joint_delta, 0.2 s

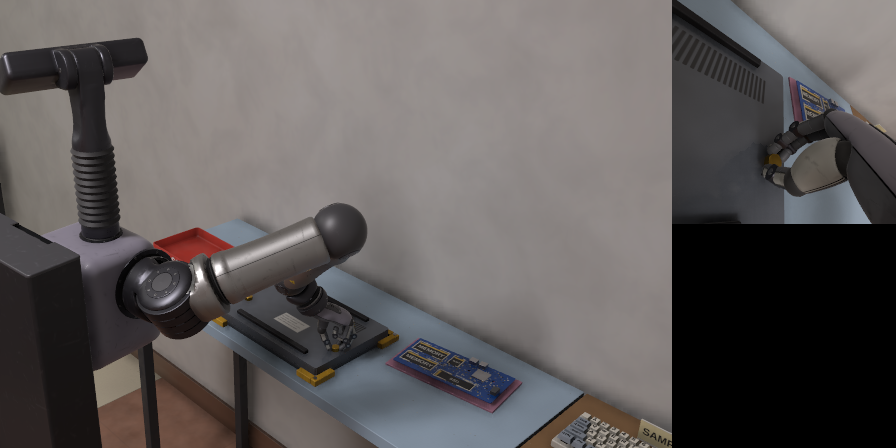R joints 121 38 33 123 55 66 -50, 463 -170 41, 0 0 -100, 80 -60 0, 10, tips 13 28 104, 20 48 105, 6 51 105, -8 35 47. Torso joints 743. Base. Camera -658 -1068 991, 70 57 -43, 64 -77 3

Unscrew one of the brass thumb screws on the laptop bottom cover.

R587594378529322228221490t499516494i498495497m499492497r500500501 T499 B500500500
